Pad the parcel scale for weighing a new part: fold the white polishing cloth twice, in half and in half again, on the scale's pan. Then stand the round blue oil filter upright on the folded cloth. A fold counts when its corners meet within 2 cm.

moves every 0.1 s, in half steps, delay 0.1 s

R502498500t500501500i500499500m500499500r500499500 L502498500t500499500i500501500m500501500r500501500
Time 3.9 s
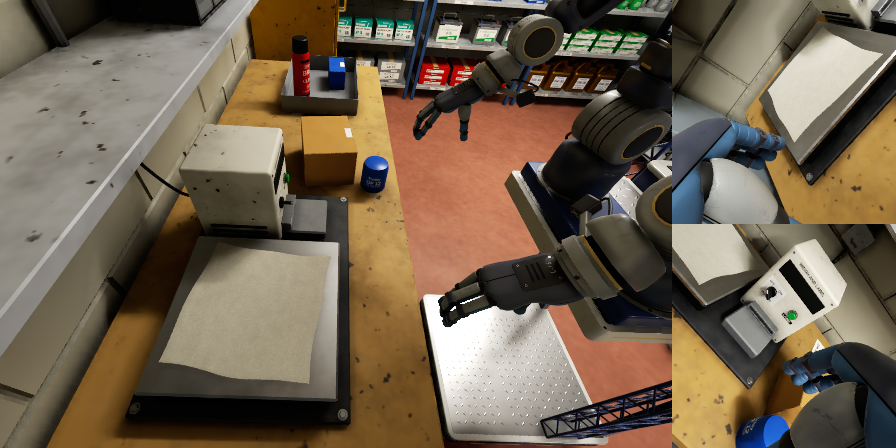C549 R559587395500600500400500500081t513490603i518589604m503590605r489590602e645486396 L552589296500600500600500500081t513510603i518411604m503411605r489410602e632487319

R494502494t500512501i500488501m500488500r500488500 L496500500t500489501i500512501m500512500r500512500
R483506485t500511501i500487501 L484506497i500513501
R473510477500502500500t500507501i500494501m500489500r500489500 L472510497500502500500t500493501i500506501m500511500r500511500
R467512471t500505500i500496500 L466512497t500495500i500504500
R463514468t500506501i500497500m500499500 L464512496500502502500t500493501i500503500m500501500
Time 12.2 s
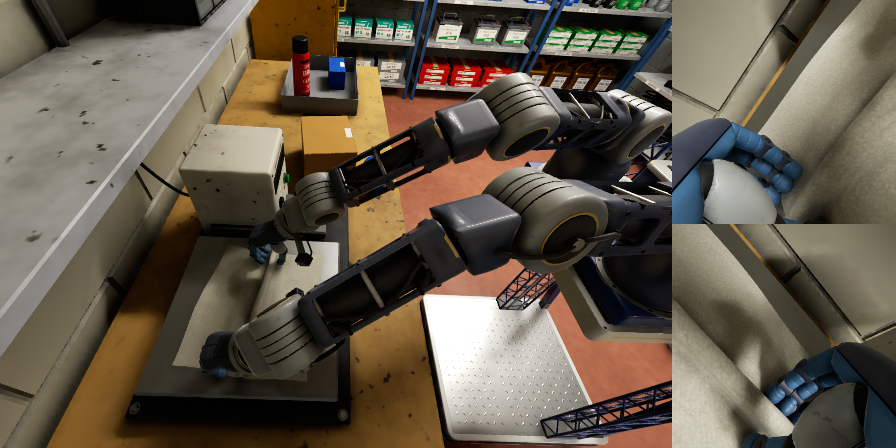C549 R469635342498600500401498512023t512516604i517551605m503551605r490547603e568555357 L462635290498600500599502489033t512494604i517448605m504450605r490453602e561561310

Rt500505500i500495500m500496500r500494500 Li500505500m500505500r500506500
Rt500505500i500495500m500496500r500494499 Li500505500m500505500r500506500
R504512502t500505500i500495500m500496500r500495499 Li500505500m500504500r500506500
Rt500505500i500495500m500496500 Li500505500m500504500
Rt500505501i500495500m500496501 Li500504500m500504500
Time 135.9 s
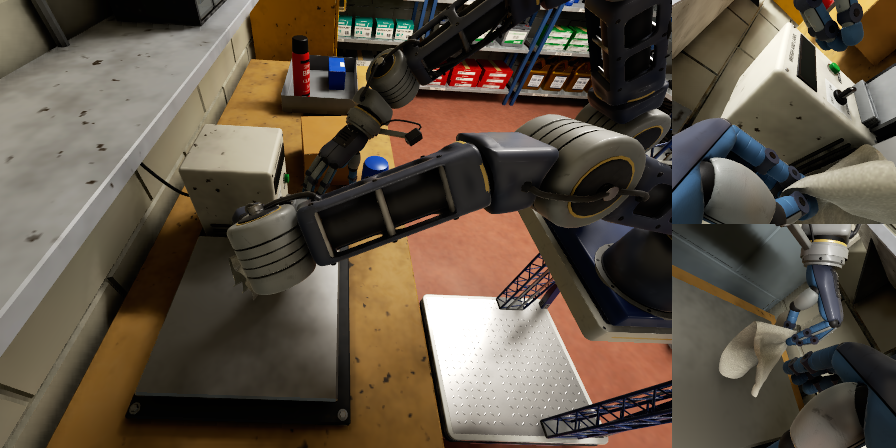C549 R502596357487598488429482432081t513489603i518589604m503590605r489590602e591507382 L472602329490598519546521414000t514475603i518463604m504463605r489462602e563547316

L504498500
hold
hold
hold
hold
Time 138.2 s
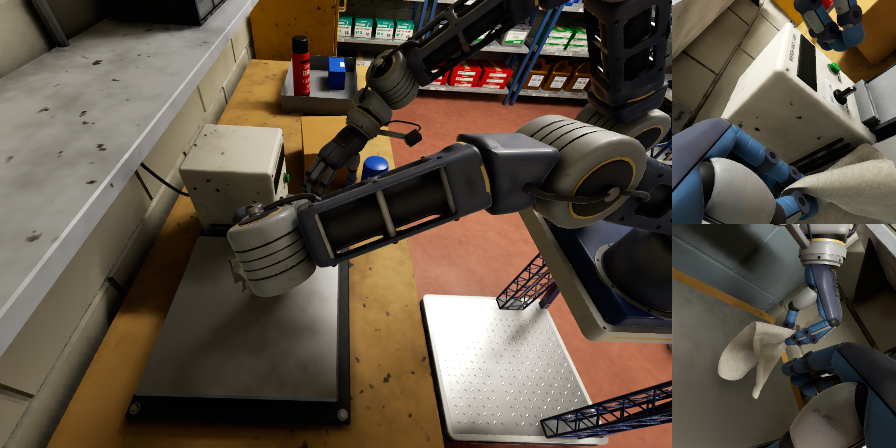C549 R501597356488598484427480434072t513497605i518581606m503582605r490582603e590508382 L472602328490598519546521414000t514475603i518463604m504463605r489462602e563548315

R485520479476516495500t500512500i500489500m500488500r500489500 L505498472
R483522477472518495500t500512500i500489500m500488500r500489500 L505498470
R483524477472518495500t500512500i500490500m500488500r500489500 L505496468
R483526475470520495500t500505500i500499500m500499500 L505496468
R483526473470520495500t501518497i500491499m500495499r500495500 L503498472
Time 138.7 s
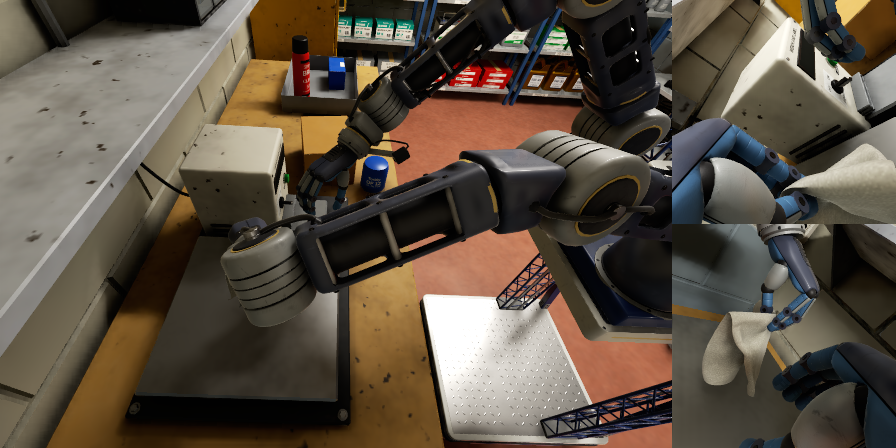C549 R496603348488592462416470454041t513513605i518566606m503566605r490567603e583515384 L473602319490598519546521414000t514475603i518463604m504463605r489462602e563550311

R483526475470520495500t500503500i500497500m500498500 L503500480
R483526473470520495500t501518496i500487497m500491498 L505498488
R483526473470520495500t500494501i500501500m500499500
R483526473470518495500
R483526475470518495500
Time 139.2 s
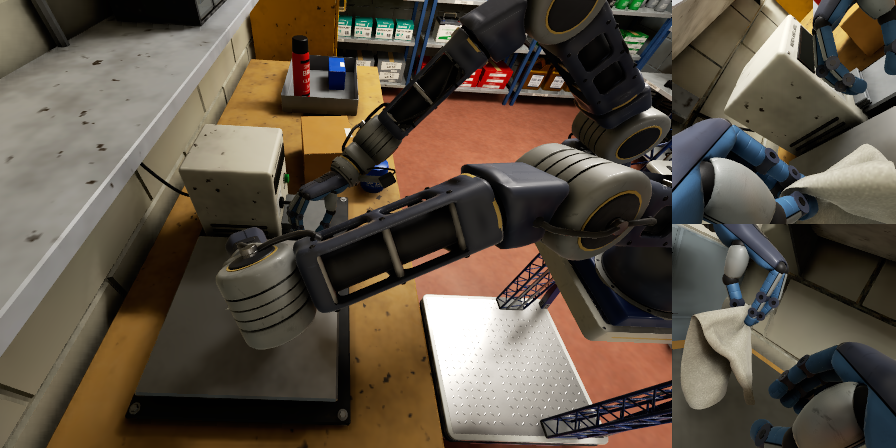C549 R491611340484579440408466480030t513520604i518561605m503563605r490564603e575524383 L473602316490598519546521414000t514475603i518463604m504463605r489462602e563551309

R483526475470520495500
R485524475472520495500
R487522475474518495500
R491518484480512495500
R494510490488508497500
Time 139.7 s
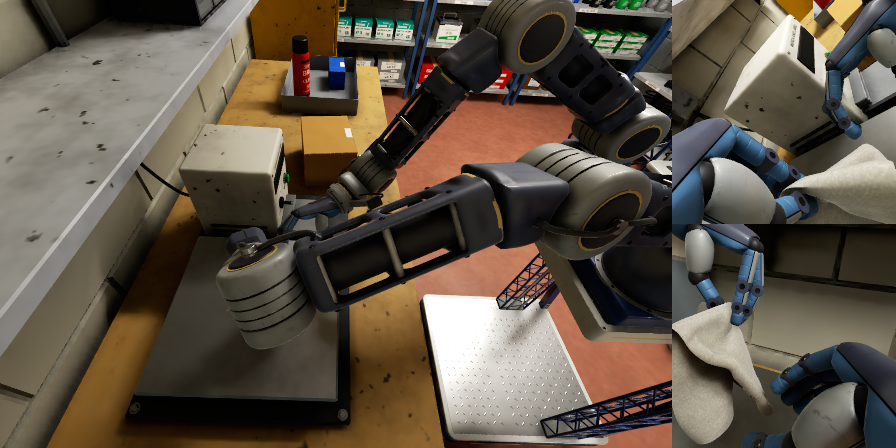C549 R486617334477563426405469503036t513515605i518563605m503564605r490564603e570534381 L473602316490598519546521414000t514475603i518463604m504463605r489462602e563551309

R498502496494504500500
hold
R502498500
hold
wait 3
R496500498
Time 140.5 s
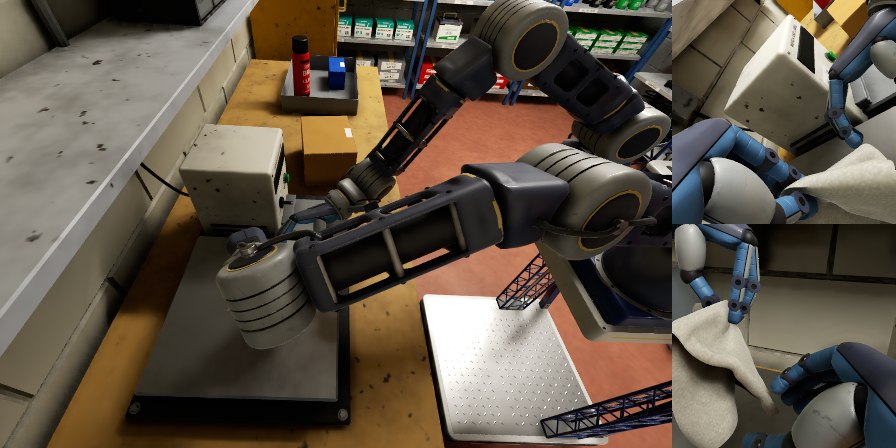C549 R486618333476561425405470506036t513515605i518563605m503564605r490564603e569535381 L473602316490598519546521414000t514475603i518463604m504463605r489462602e563551309

R490502494
R483506485
R473506481
R469508481500502500500
R471508481e489532483
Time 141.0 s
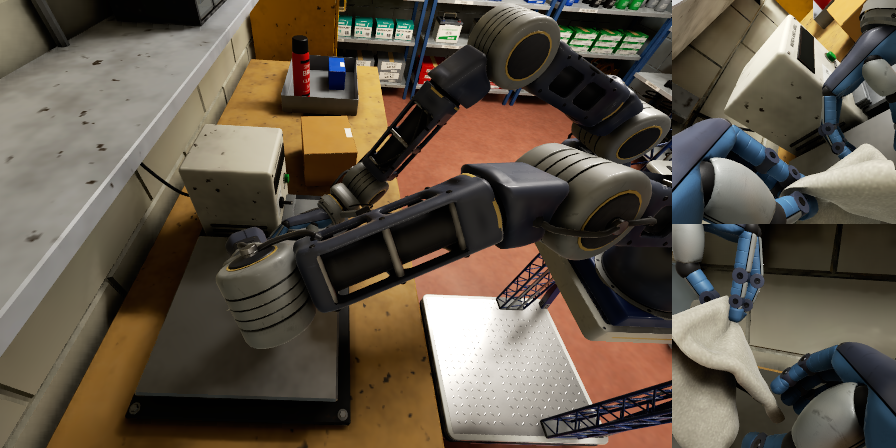C549 R480619329476561425405470506036t513515605i518563605m503564605r490564603e567540379 L473602316490598519546521414000t514475603i518463604m504463605r489462602e563551309

R479506485e493526486
R486504491
R494500496
hold
hold
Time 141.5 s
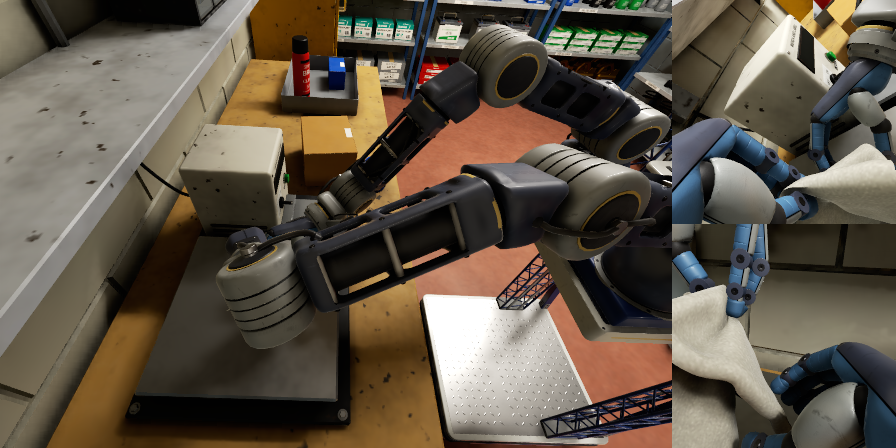C549 R475621326476561425405470506036t513515605i518563605m503564605r490564603e566544377 L473602316490598519546521414000t514475603i518463604m504463605r489462602e563552309

Rt500505500i500495500m500496500r500494500
hold
Rt500505500i500495500m500496500r500494500
Rt500504500i500495500m500496500r500494500
Rt500504500i500495500m500496500r500494500
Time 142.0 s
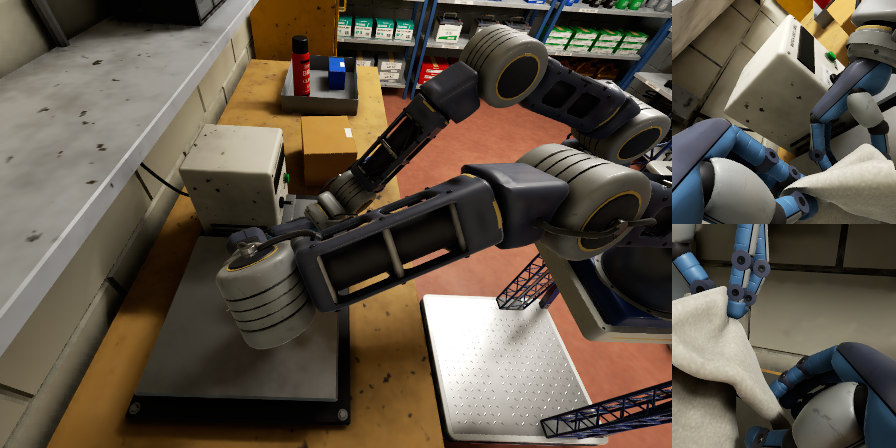C549 R475621326475561425405470506026t513520605i518558605m503559605r490557603e566544377 L473602316490598519546521414000t514475603i518463604m504463605r489462602e563552309

Rt500504500i500495500m500496500r500494500
Rt500504500i500495500m500496500r500494500
Rt499504500i500495500m500496500r500494500
Rt499505500i500495500m500496500r500494499
Rt500505500i500495500m500496500r500494499
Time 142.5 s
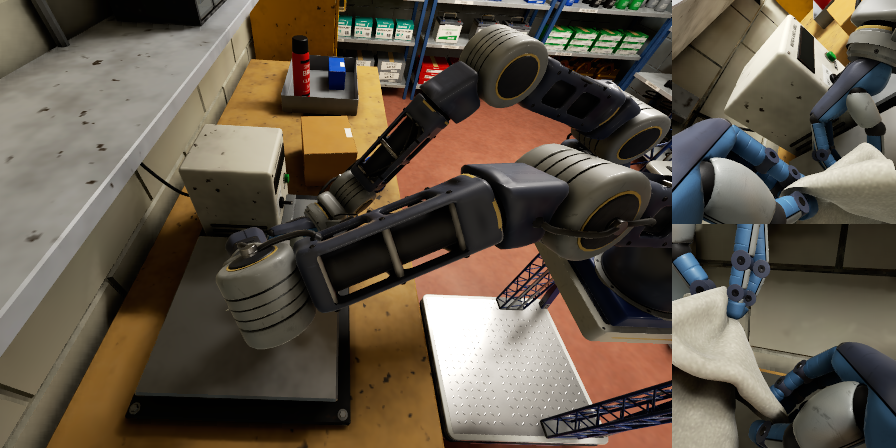C549 R475621326475561425405470506013t513526605i518550605m503553605r490548603e566544377 L473602316490598519546521414000t514475603i518463604m504463605r489462602e563552309

Rt500505500i500495500m500496500r500494500
Rt500505500i500495500m500496500r500495500
Rt500505500i500494500m500496500r500495500
Rt500505500i500494499m500495500r500495500
Rt500506499i500494498m500495500
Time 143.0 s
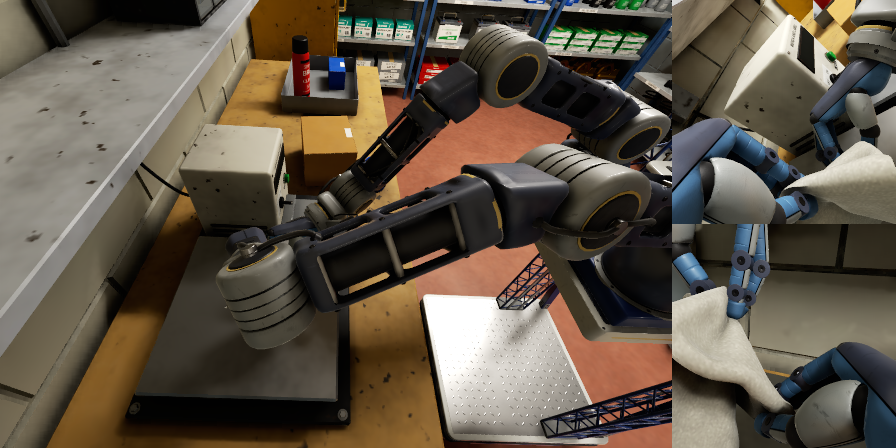C549 R475621326475561425405470506002t513532605i518544606m503548605r489540602e566544377 L473602316490598519546521414000t514475603i518463604m504463605r489462602e563552309

Rt500507499i500494498m500495500
Rt500505500i500496499m500495500
Rt500503499i499499500m500494500
Rm500494499
Rt501514496i499492497m500496498
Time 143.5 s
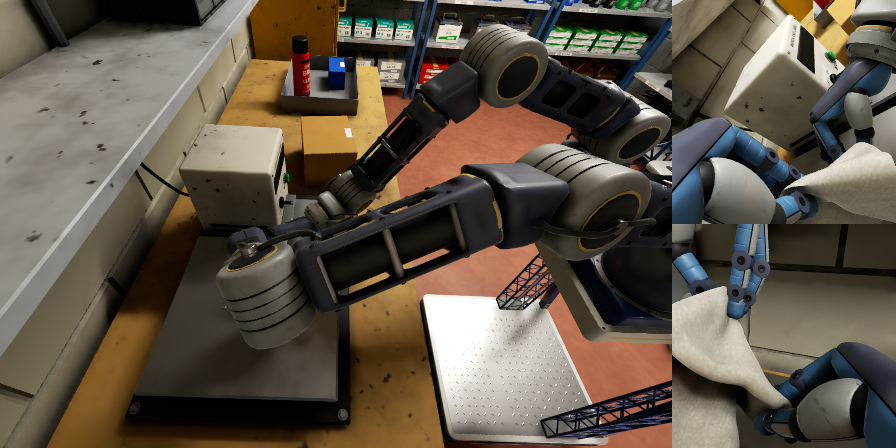C549 R475621326475561425405470507000t512531606i518544606m503542606r489538602e566544377 L473602316490598519546521414000t514475603i518463604m504463605r489462602e563552309

Rt503531487i498483492m501493495
Rt506543475i497475486m501490492
Rt506545471i496472485m501488492
Ri496472484
Rm500487492
hold
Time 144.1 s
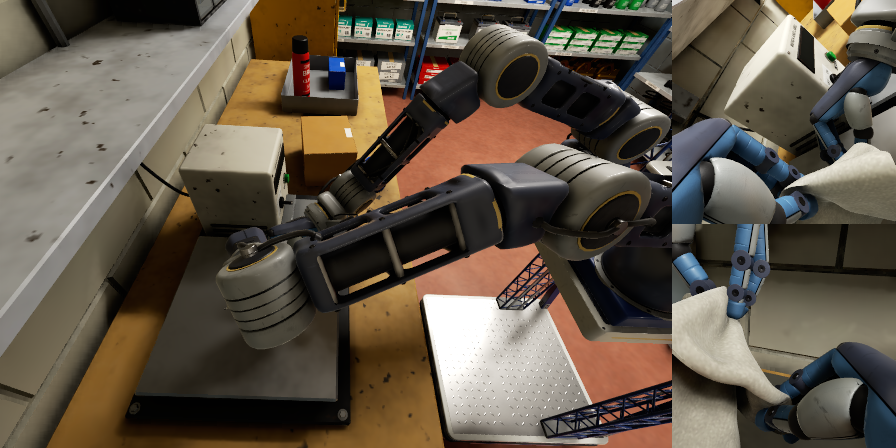C549 R475621326475561425405470506000t513535605i518545606m504543606r489538602e566544377 L473602316490598519546521414000t514475603i518463604m504463605r489462602e563552309

hold
Rt506543471
R502498502 L502498500500498500500
R500496506502500502500 L498498502500494500500
R496492510508500506500 L492496506500488500500
R487488515513502515500 L486496509502478502500
R483486521517502519500 L479498511502470502500
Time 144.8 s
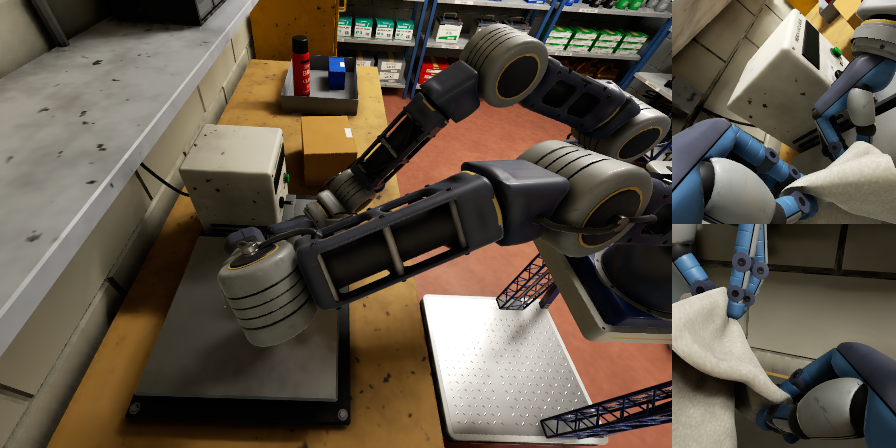C549 R474620328473563427406466505000t513535605i518545606m504542605r489538602e566544376 L471602317489598518552522417000t514475603i518463604m504463605r489462602e564549311

R483486523519502521500 L477500511502468502500
R485486519519504521500 L482502509504470504500
R493496512517504519500 L494508500506476506500
R504506502515502517500 L506516490508484508500
R512516493513502515500 L517522483509492512500
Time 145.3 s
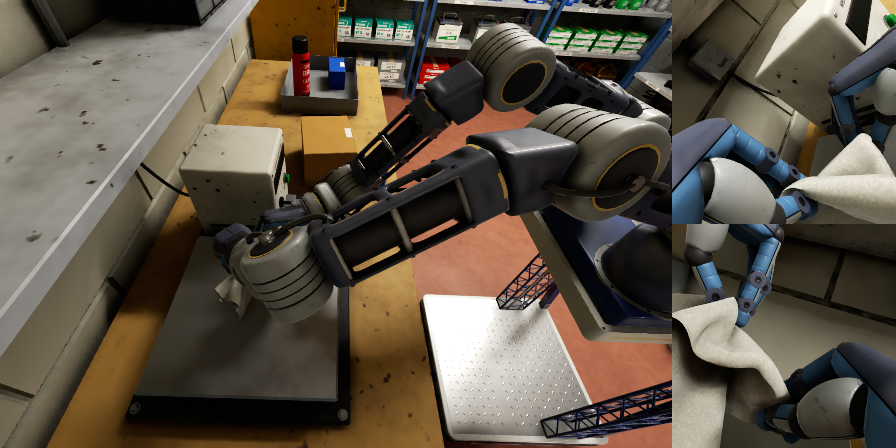C549 R470619333459568439414449500000t513535605i518545606m504542605r489538602e567544371 L466604318480596519570527434000t514475603i518463604m504463605r489462602e566541314

R517518487513502515500 L525526479511498515500e512486462
R519520485513502515500 L529528477513500515500
R519522485511502513500 L529530477513500515500
R517520487511502513500 L527532479511500513500
R517518489513502515500 L525532479511500513500
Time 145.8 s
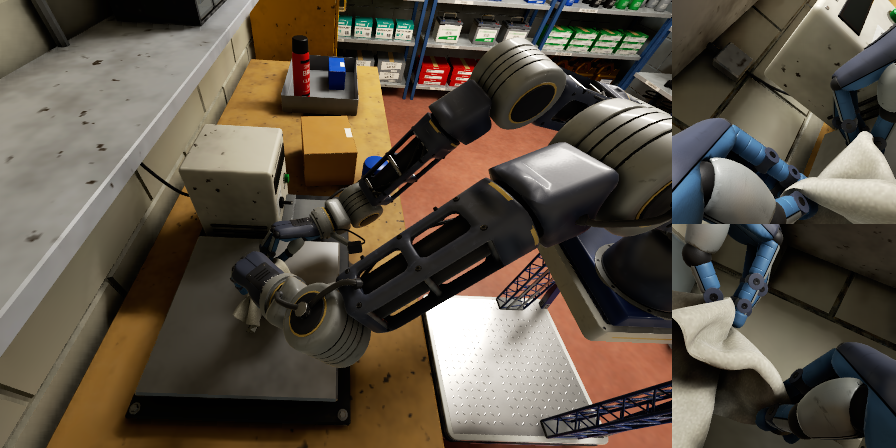C549 R473624330449569449421439495000t513535605i518545606m504542605r489538602e568547363 L472612313468590529567543440000t514474603i518463604m504463605r489462602e568540304

R517518487513502515500 L525532479511500515500
R517516487513502515500 L527532477511500515500
R519512487513502515500 L529530477513500513500
R523510483513502513500 L529530477513502513500
R523506481511502513500 L529526477513502515500
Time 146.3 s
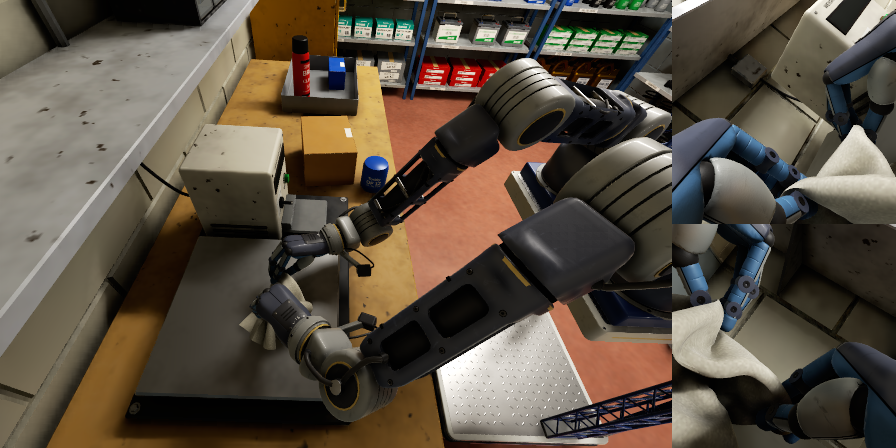C549 R477629326439568459430430488000t513535605i518545606m504542605r489538602e571551355 L479621307457581539561558446000t514474603i518463604m504463605r489462602e570546294

R523504481511502513500 L529526477513500517500
R525504479511502513500 L529526475513500517500
R525502479511500513500 L529528475513500515500
R525502481509500512500e515512469 L529526477513500515500
R523502483510502510500 L527522481513500513500
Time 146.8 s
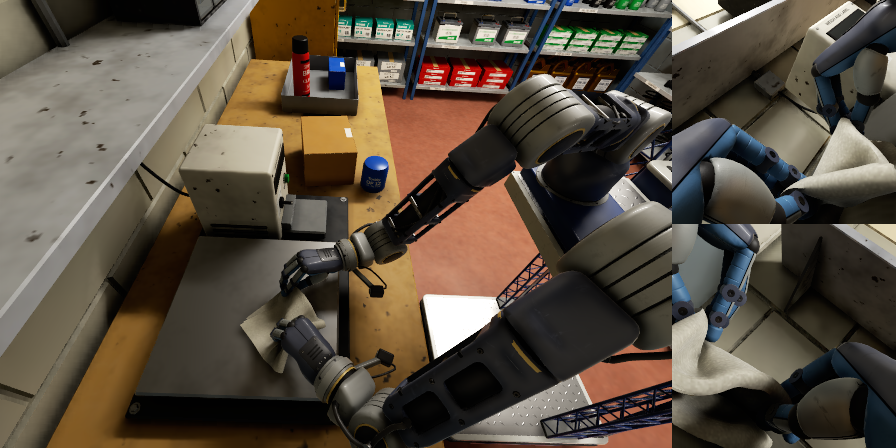C549 R483630321431564467439423480000t513535605i518545606m504542605r489538602e575553347 L486629300446569549551573454000t514474603i518462604m504463605r489462602e571555284

R517502487508502508500 L521516485510500508500
R510500494 L512510491506500506500
R506500498502500502500
hold
hold
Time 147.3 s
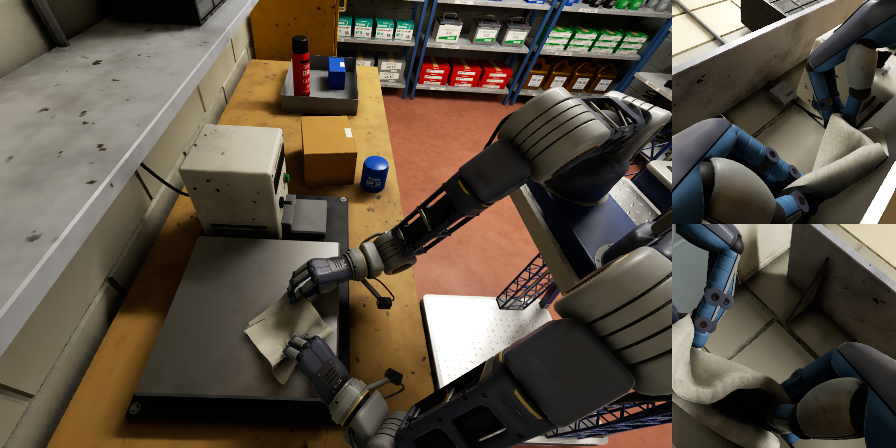C549 R486632318427562471442421477000t513535605i518545606m504542605r489538602e576554344 L489632297442562553546579459000t514474603i518462604m504463605r489462602e572560280

hold
hold
R502496502
R502496504 L504498500
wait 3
R504496500
R506496500500502500500
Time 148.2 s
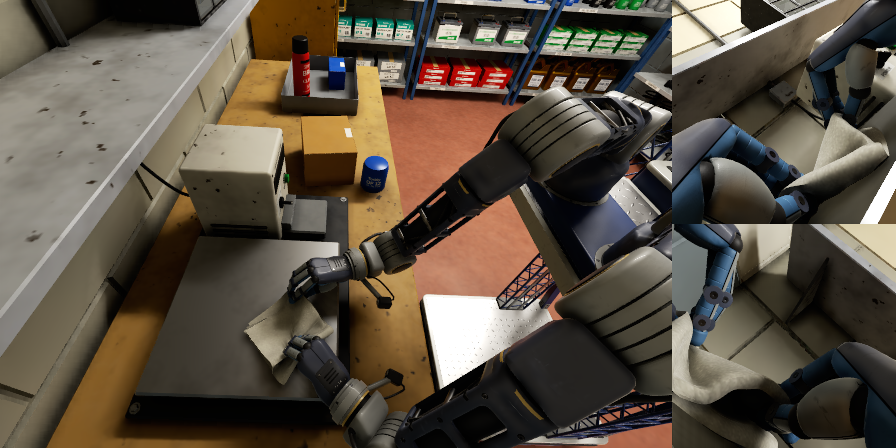C549 R486631319427562471442421477000t513535605i518545606m504542605r489538602e576554344 L489632297442562553546579459000t514474603i518462604m504463605r489462602e572560280

R508496502500504500500
R512496503500504500500
R512494501500504500500
R512494501500504500500
R510496502500504500500
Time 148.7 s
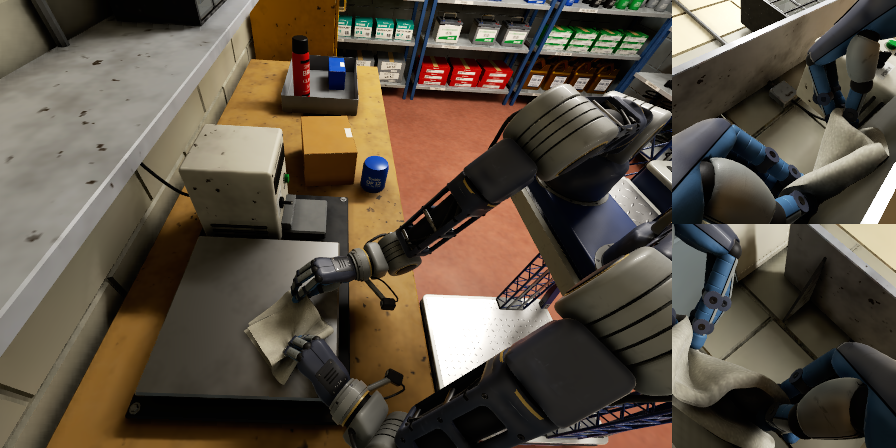C549 R488630319426562473442422479000t513535605i518545606m504542605r489538602e578552343 L489632297442562553546579459000t514474603i518462604m504462605r489462602e572560280

R506496500
R504496500
hold
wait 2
Lt504467482i497519488m501509493r500498500
Lt501481493i499503497m500496498r499490501
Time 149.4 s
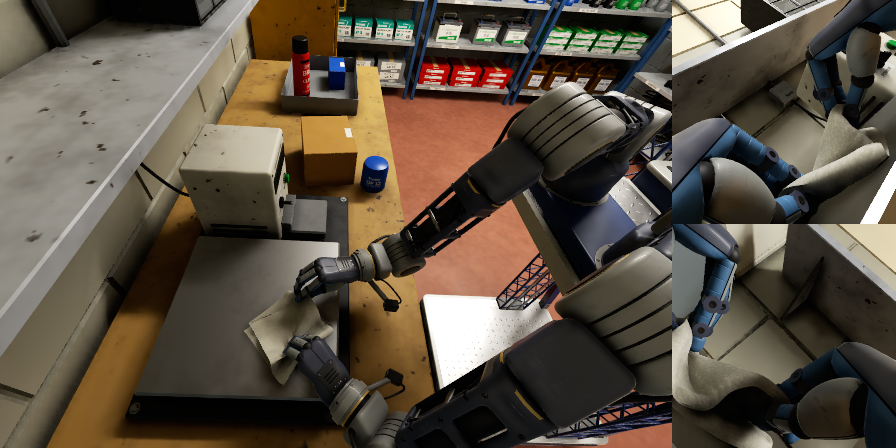C549 R489630319426562474441422480000t513535605i518545606m504542605r489538602e578551342 L489632297442562553546579459000t514474603i518462604m504462605r489462602e572560280

Lt499500500i500485502m500482502r499483501
Lt499508501i500483501m500481500r500484500
Lt499512502i500479500m500482499
Lt499510502i500487500m500491499r501492499
Lt500504501i500494500
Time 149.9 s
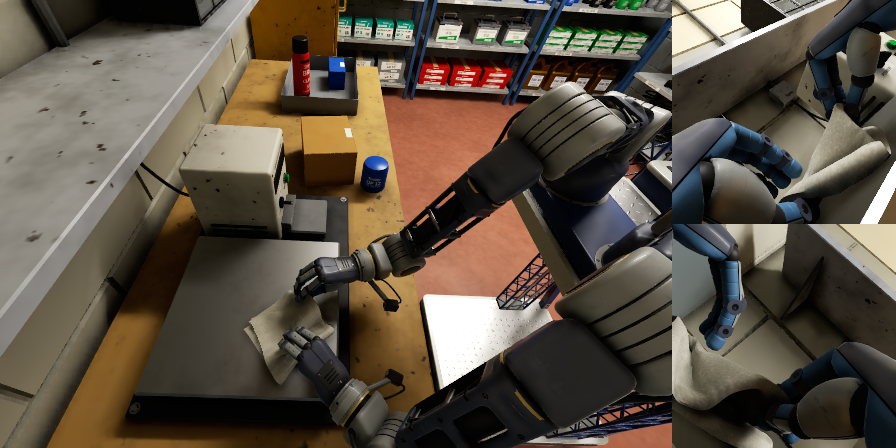C549 R489630319426562474441422480000t513535605i518545606m504542605r489538602e578551342 L489632297442562553546579459027t513481604i518441605m503440605r489443602e572560280

hold
L504496500m500501500
L506492498498498498500
L512484491494498496500
L521476485492496492500
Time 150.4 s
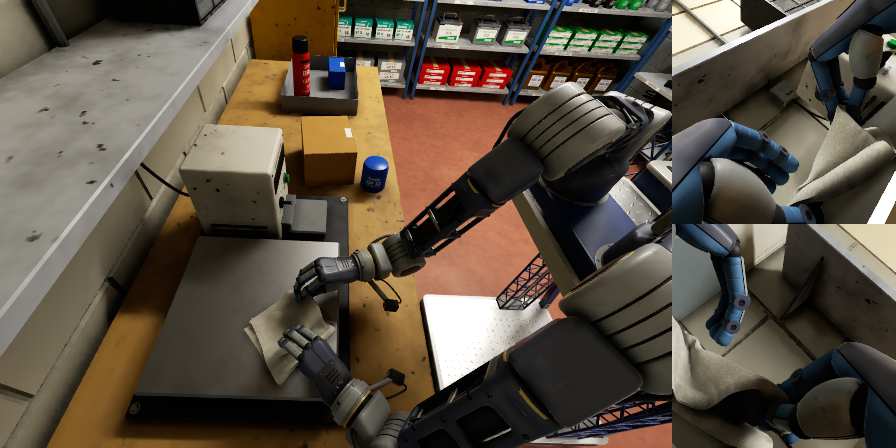C549 R489630319426562474441422480000t513535605i518545606m504542605r489538602e578551342 L491631296442564551548577458029t513482605i518440605m503440605r489440602e573557280

L527470481491494488500t500511500i500488500m500488500r500488500
L531466479489492485500t500515500i500484500m500484500r500484500
L533462479487490483500i500486500r500486500
L533458481487488479500
L535454484487486475500
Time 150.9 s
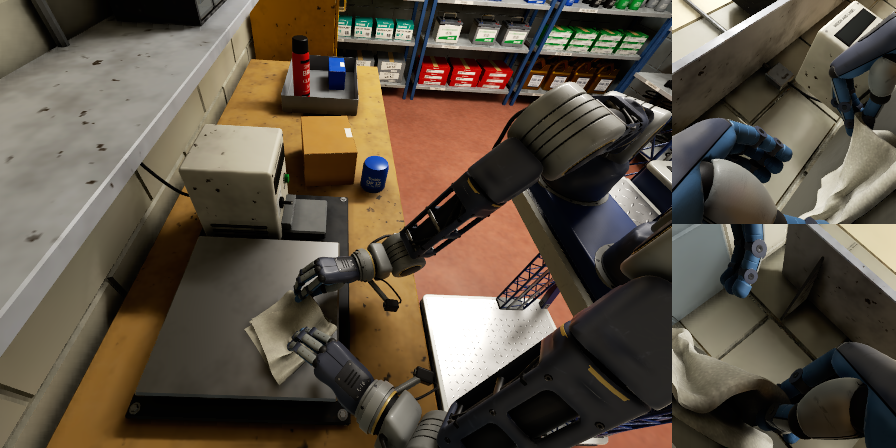C549 R489630319426562474441422480000t513535605i518545606m504542605r489538602e578551342 L499622290449577539562564455058t513496605i518425605m503425605r489425602e578538283

L537454484485486475500
L537452486485486475500
L537454486485484473500
L537454484485484473500
L535454486485484473500
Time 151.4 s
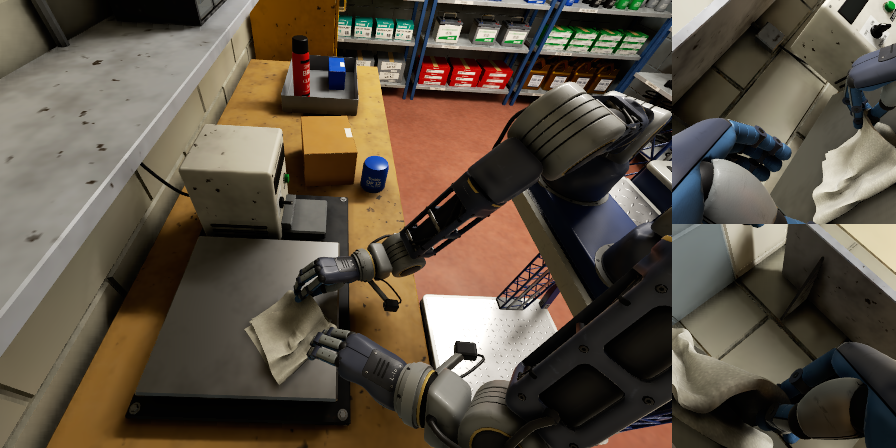C549 R489630319426562474441422480000t513535605i518545606m504542605r489538602e578551342 L509610284465592520582540459060t513497605i518424605m503425605r489424602e588517294

L535456486485486475500
L533458485487486477500
L527466487489488481500
L518476493493492488500
L512486497496496492500
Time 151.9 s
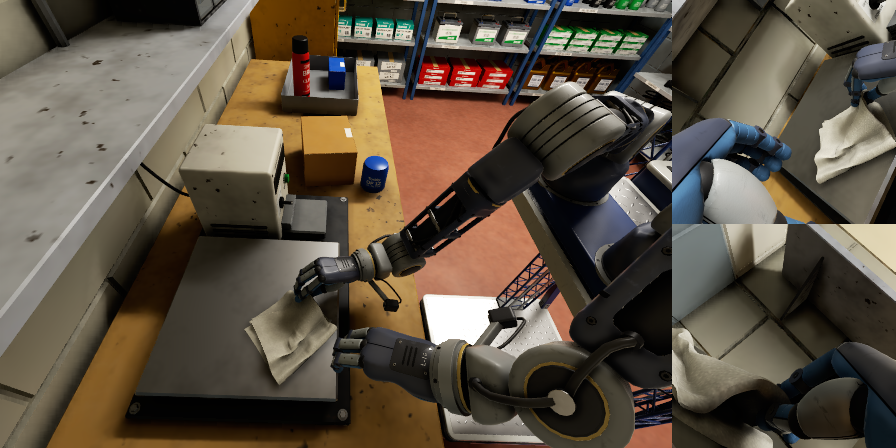C549 R489630319426562474441422480000t513535605i518545606m504542605r489538602e578551342 L517601280482598507592519466060t513497605i518424605m503425605r489424602e596506303

hold
hold
hold
R500500500
R498502500500498500500
R496504502500494500500
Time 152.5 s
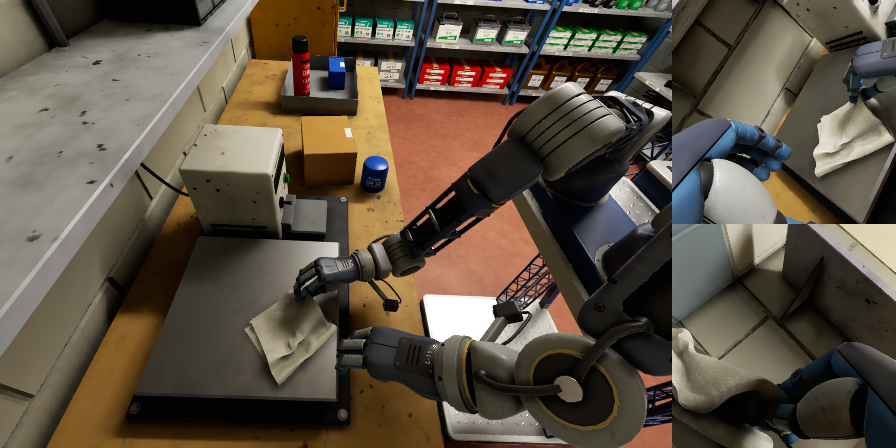C549 R489631319426562474441422480000t513535605i518545606m504542605r489538602e578552342 L517600280484598506592518466060t513497605i518424605m503425605r489424602e596506304

R494504502500494502500
R496504502500494502500
R498502502500496500500
hold
hold
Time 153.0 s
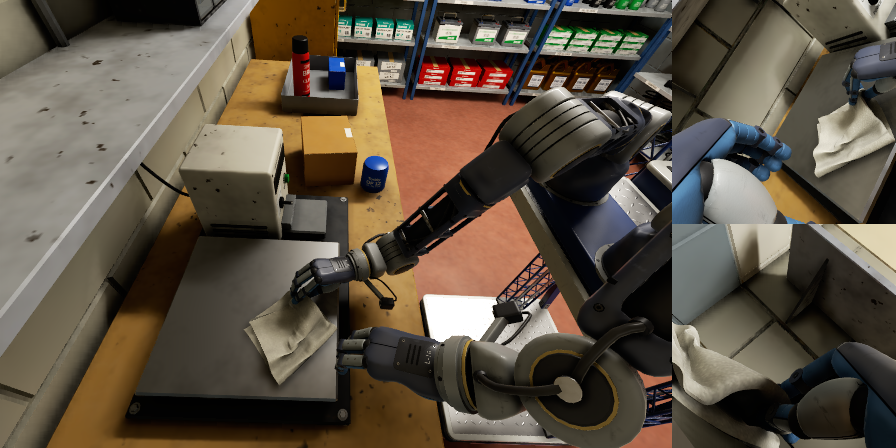C549 R487632319427562470443421477000t513535605i518545606m504542605r489538602e576554344 L517600280483598506592518466060t513497605i518424605m503425605r489424602e596506304

hold
R500498502500496500500
R496496504500492500500
R494496508500488500500
R494496508500484500500
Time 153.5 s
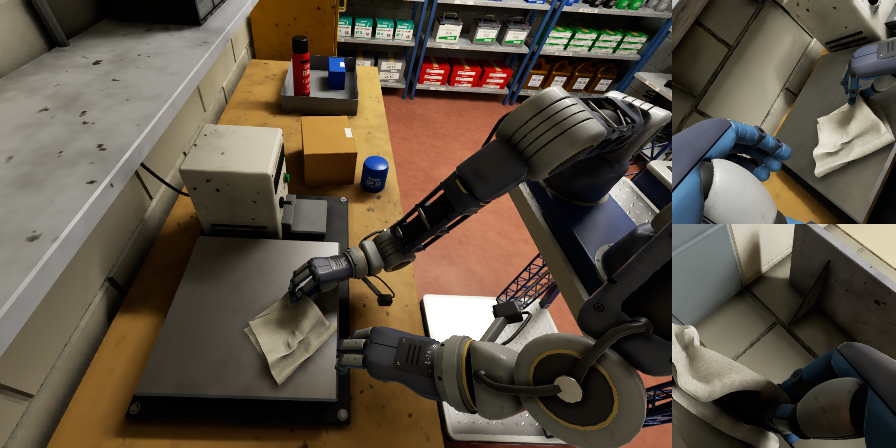C549 R486632319429562467444422474000t513535605i518545606m504542605r489538602e575554346 L517600280483598506592518466060t513497605i518424605m503425605r489424602e596506304

R494496508500484500500
R496496506500488500500
hold
hold
hold
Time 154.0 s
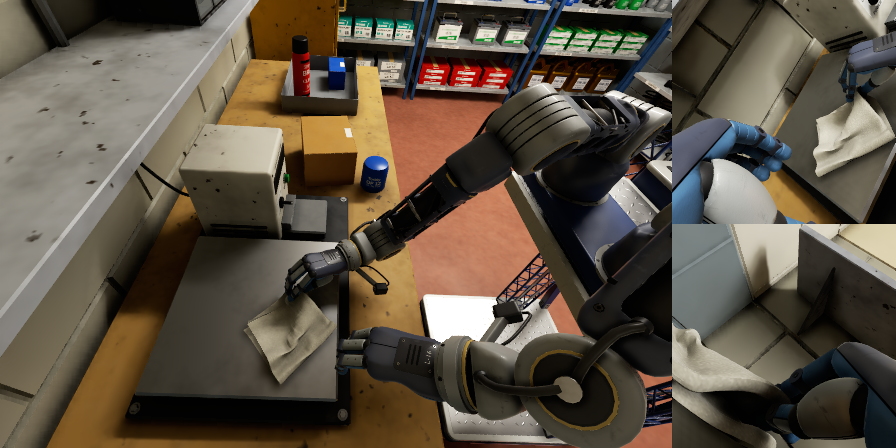C549 R485631320432562461446422469000t513535605i518545606m504542605r489538602e573555348 L517600280483598506592518466060t513497605i518424605m503425605r489424602e596506304

R502494502t505539476i497475487m501490494r500502500
R502492500t502520490i499491496m500500498r499510501
R502492500t500494498i499507499m500512500r499517500
R502492500t500484499i499513499m502513500r499517500
R502490502t500481499i499516499m502516500r501512500
R502490502t500485500i500511499m501509500r501507500
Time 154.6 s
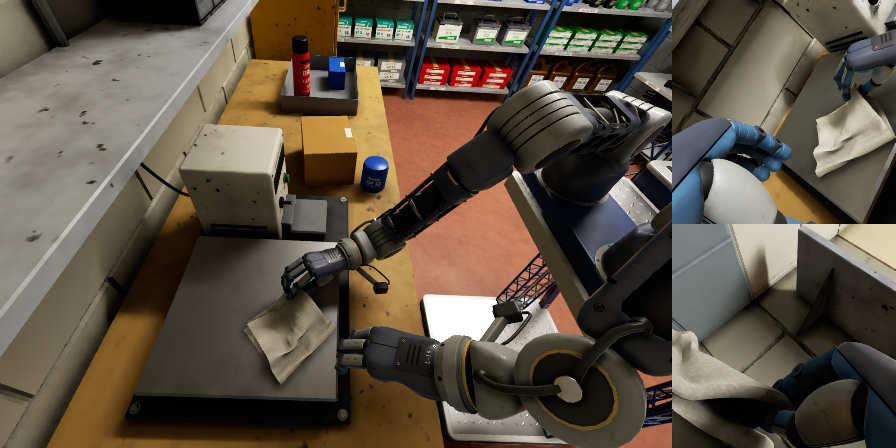C549 R485630320432562461446422469012t513529604i518553606m503552605r488554603e573553348 L517600280483598506592518466060t513497605i518424605m503425605r489424602e596506304

R500490500t500495500i500503499
R502492500i500499500m499501501
R506494504
R512496507m500499500
R520496511i500499500
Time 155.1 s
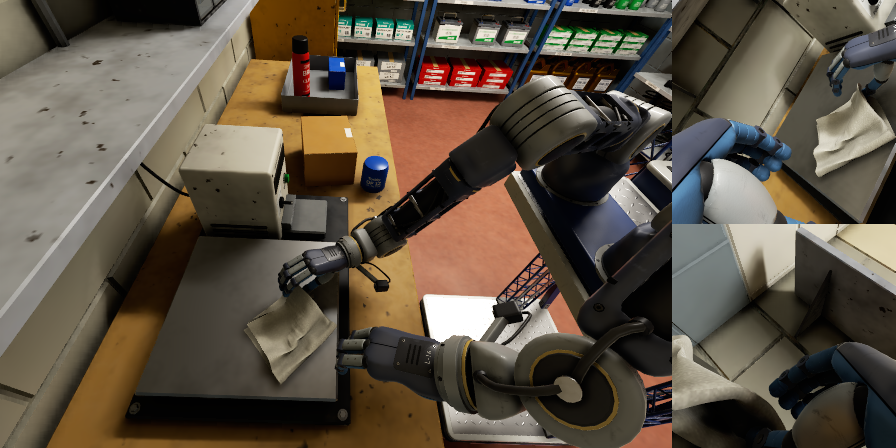C549 R485629320432562461446422469027t513520604i517559605m503559606r489559603e574552349 L517600280483598506592518466060t513497605i518424605m503425605r489424602e596506304

R527496515
R531492519
R533488523502498498500t500493500i500507500m500507500r500507500
R537478530506496492500
R540468540511494488500i500506500
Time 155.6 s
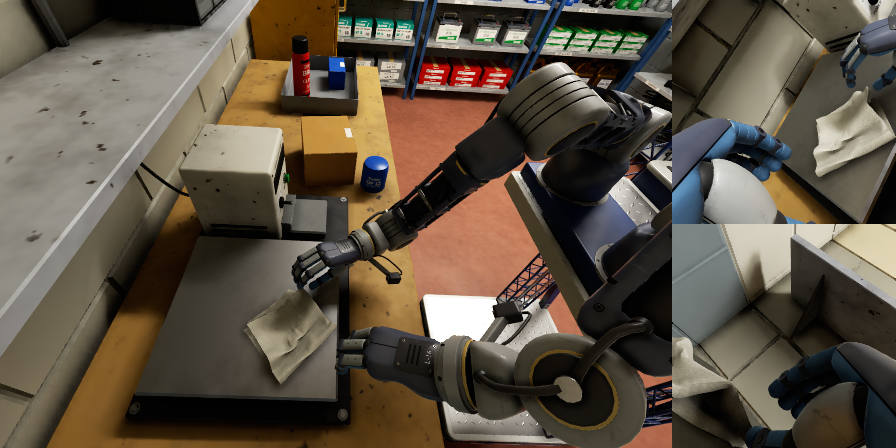C549 R493627325434564461445423468032t513517604i518562605m504561605r489562603e576545350 L517600280484598506592518466060t513497605i518424605m503425605r489424602e596506304

R544462552513492485500t500486500i500514500m500514500r500514499e523432519
R545462564515492481500t500476499i500521500m500525500r500523500
R547462572517490479500t500478499r500522500
R546464582519490479500i500511499r500514499
R546464586519490477500i500505498
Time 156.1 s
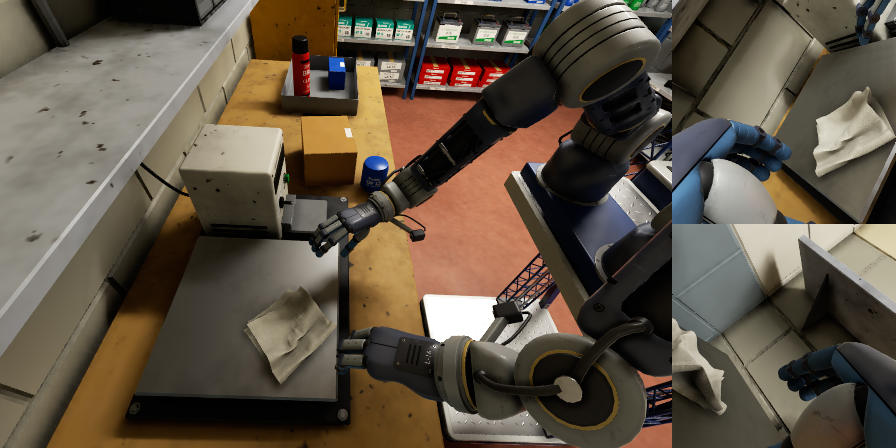C549 R505618342448579466437438453081t513492604i518585605m504587606r489587603e583525359 L517600280484598506592518466060t513497605i518424605m503425605r489424602e596506304

R548466586519490477500e530438547
R548468586519488479500e530446543
R544470586517488479500e526452547
R540478590517490479500e520464547
R536486594517492481500e512476543
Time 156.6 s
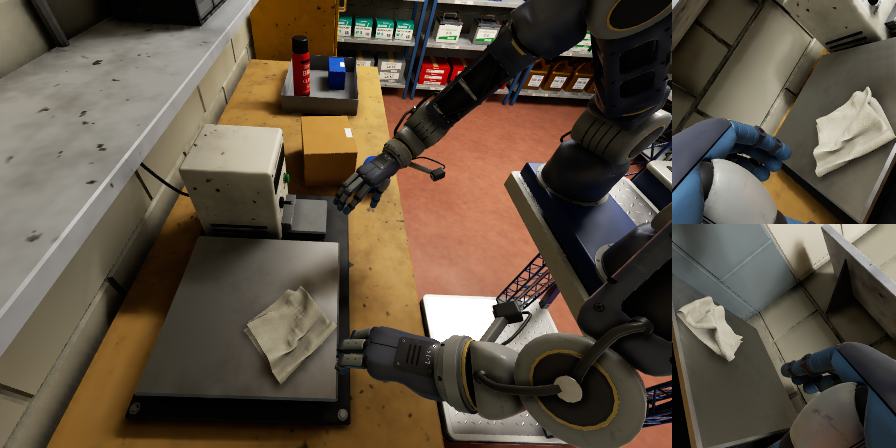C549 R518610366469592477432462438081t513490603i517586605m504590605r489590602e590510372 L517600280484598506592518466060t513497605i518424605m503425605r489424602e596506304

R530494595515492483500e502488540
R528498597515492483500e492496538 L502496500
R528500599515492483500e489502534
R526500599513492483500e485508531
R524504597513492485500
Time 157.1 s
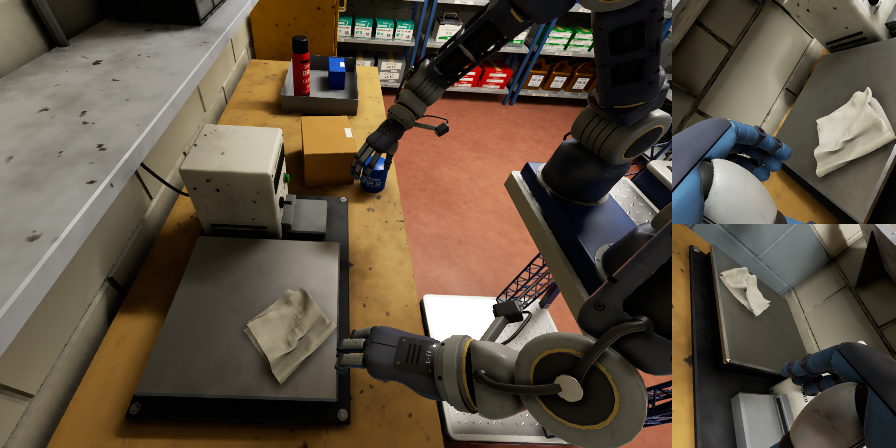C549 R527609394486598489432483429081t513490603i517586605m504590605r489590602e589509382 L517600280483598506592518466060t513497605i518424605m503425605r489424602e596506304

R524508591513492487500
R520516583511494488500
R517526577506496490500
R513530569504498494500
R511530559504498496500
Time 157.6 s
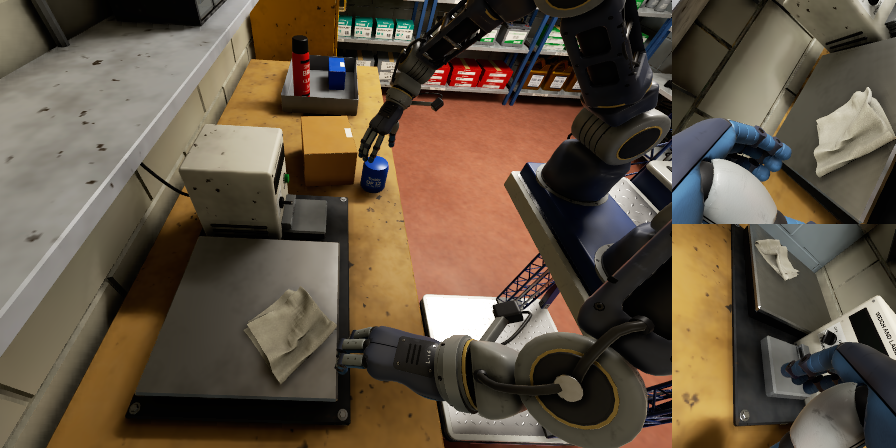C549 R532614418498600498435497424081t513490603i517586605m504590605r489590602e581516392 L517600280483598506592518466060t513497605i518424605m503425605r489424602e596506304

R508524542
R505516526
R503506512502500500500
hold
hold
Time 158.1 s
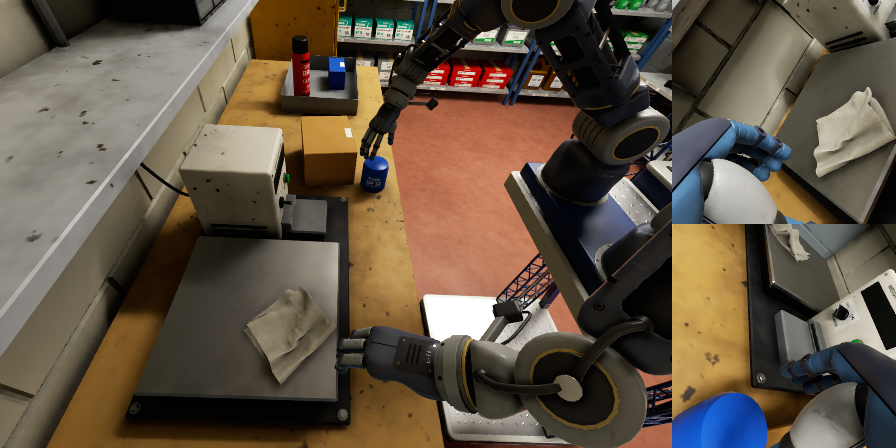C549 R533619426499600500435499424081t513490603i517586605m504590605r489590602e578519396 L517600280483598506592518466060t513497605i518424605m503425605r489424602e596506304

hold
hold
R502498498
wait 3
Rt500499500i500505498
Rt500494498i500511496m500504499r500502500
Rt500487493i500515492m500511494r500508496
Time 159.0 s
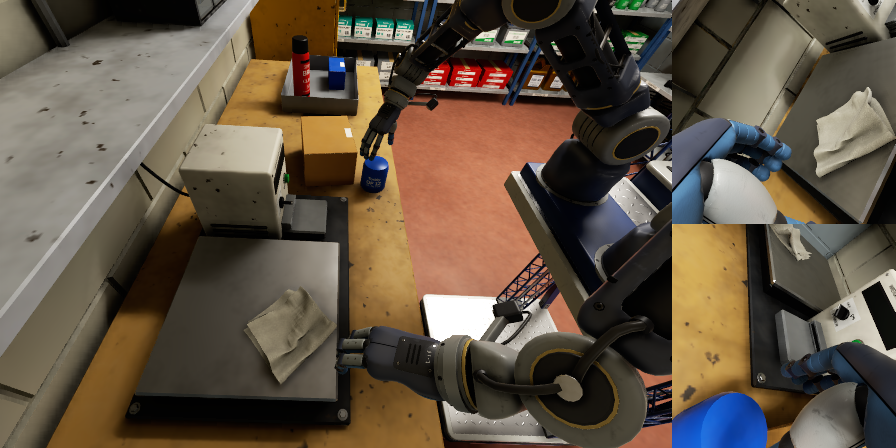C549 R533619426499600500435500424081t513488603i517588605m504590605r489590602e578519396 L517600280483598506592518466060t513497605i518424605m503425605r489424602e596506304

Rt498483489i500519488m500514491r500511493
Rt499485488i500516488m500514489r500518487
Rt499491491i500512490m500511491r500513490
Rm500508494r500510492
Rt501498498
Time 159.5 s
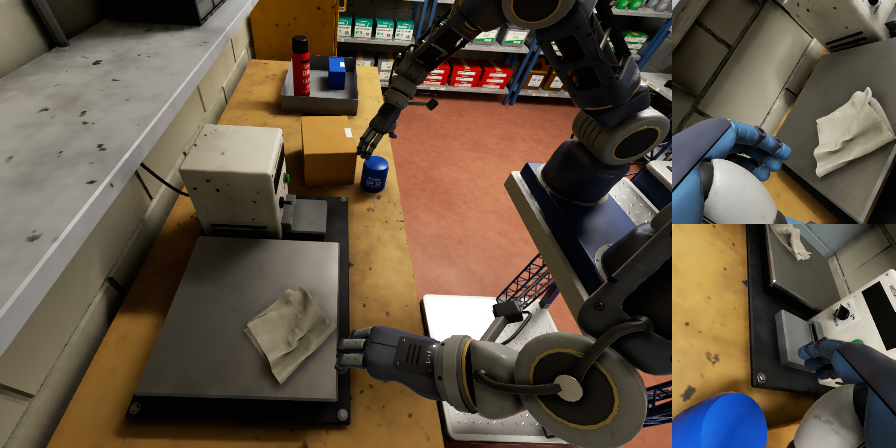C549 R533619426499600500435500424081t511470590i517609591m503609592r489609589e578519396 L517600280483598506592518466060t513497605i518424605m503425605r489424602e596506304

hold
R502502500t501506506i500493505m500489508r500489509
R502508500t501511509m500488509
R502518502i500493505m500492506e486518499
R504530502i500494504m500496503
